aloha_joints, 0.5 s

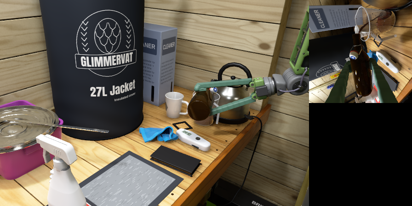R joints 53 54 117 96 69 107, 613 -227 168, 84 44 -33, -36 -3 -93, 75. Torso joints 99. Camera 212 603 584, 54 -72 -43, -79 -61 3
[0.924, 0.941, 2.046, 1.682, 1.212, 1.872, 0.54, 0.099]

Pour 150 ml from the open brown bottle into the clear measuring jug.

[0.925, 0.939, 2.047, 1.679, 1.212, 1.878, 0.40, 0.099]
